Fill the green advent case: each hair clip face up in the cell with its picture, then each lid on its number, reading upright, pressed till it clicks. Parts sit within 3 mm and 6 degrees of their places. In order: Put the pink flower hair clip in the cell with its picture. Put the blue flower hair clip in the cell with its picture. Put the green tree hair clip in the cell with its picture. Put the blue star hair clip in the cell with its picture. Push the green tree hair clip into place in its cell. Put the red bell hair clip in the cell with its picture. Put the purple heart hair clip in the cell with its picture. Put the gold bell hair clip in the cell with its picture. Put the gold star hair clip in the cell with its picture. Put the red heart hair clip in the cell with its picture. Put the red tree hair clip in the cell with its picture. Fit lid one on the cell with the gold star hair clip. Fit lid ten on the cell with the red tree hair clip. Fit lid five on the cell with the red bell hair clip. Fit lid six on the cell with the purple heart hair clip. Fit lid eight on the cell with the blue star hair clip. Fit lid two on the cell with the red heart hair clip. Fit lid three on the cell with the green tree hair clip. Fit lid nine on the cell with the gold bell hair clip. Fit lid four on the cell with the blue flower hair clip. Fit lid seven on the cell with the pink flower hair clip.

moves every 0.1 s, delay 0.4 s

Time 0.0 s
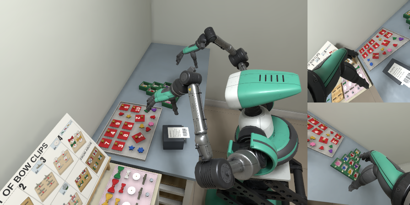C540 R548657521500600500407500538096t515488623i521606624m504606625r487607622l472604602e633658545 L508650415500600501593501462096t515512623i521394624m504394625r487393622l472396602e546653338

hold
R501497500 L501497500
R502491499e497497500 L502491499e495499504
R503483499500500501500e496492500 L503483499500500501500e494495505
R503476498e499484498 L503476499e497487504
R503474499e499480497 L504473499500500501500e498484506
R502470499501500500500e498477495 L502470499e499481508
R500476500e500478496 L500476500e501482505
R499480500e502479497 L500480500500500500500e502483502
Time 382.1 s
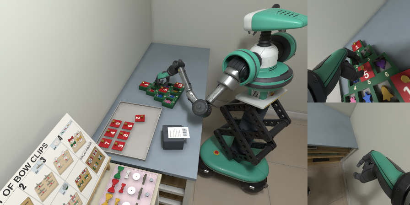C540 R690656643500600500441500581010t515529624i515565626m506544574r490540566l478539559e749677606 L513714551496600499592503460024t515472624i524433626m506433625r490460566l479461559e566697466

L491490486500499500500e498493491
L484491477
L477492466500498499500
L472494459500497499500
L470496456
L469498455500498500500
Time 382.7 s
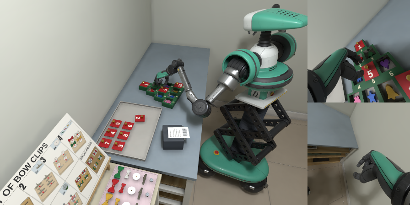C540 R690656643500600500441500581010t515529624i515565626m506544574r490540566l478539559e749677607 L510711547496600499592503461024t515472624i524433626m506433625r490460566l479461560e566695465

L469499454500497500500
L469500454500497500500
L469500454499497500500
L469500454499497500500
L469499455500497500500
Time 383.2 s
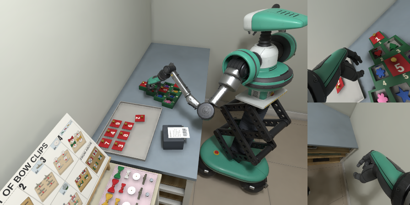C540 R690656643500600500441500581010t515529624i515565626m506544574r490540566l478539559e749677606 L496709525498600500593502464024t515472624i524433626m506433625r490460566l479461560e570694457

L469499455500497500500
L469499455
L469500454499498500500
L469501454499497500500
L469502455500497500500
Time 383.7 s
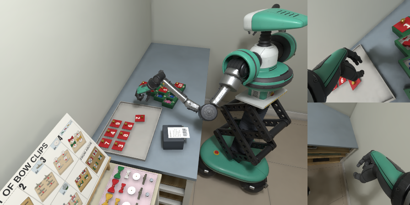C540 R690656643500600500441500581010t515529624i515565626m506544574r490540566l478539559e749677606 L478709499499600500595501469024t515472624i524433626m506433625r490460566l479461560e571691453

L470505457500497500500
L472507459
L478512467499498501500
L485515477499498501500
L492514488
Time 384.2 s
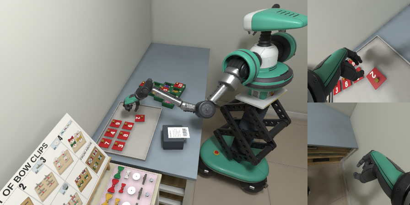C540 R690656643500600500441500581010t515529624i515565626m506544574r490540566l478539559e749677606 L464710477500600500596500473024t515472624i524433626m506433625r490460566l479461560e566686453

L497511496
hold
L500502500
hold
hold
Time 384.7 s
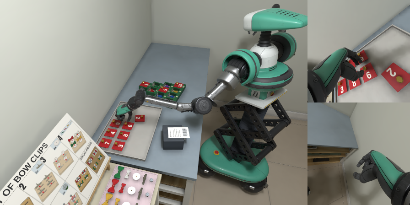C540 R690656643500600500441500581010t515529624i515565626m506544574r490540566l478539559e749677606 L455716465500600500597500475024t515472624i524433626m506433625r490460566l479461560e561681454

L501506501501499500500
L501512501
L502516500
L501514500500500499500e502501499
L501511500
L500506500
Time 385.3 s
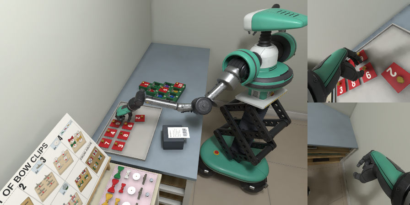C540 R690656643500600500441500581010t515529624i515565626m506544574r490540566l478539559e749677606 L455718465499600500597500476024t515472624i524433626m506433625r490460566l479461560e561682455

hold
hold
Lt500498500i500504500m500503500
Lt500496500i500506500m500505500
Li500506500m500505500
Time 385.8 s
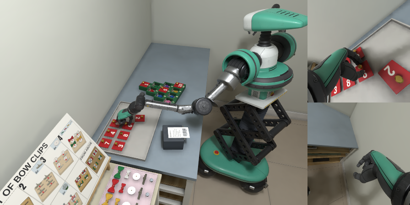C540 R690656643500600500441500581010t515529624i515565626m506544574r490540566l478539559e749677607 L456724465501600500597499476024t515472624i524433626m506433625r490460566l479461560e562683455

Lt500496501i500506500m500505500
Lt500497501m500505500
Lt500496500
Lt500497499i500503499m500502499
Lt501493497i499505498m500503498r500500498l500500498
